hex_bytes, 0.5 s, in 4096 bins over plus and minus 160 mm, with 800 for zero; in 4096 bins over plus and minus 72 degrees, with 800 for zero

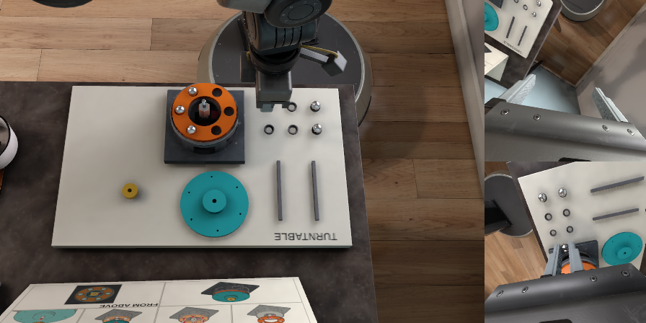R 64 712 390, 0 100 0, 2 0 -100, 14. L 382 461 305, 0 100 0, 92 0 38, 110. Camera 1564, 3 93 37, 100 -3 0

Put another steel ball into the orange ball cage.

462A08758800800800FF6800800800800800800000
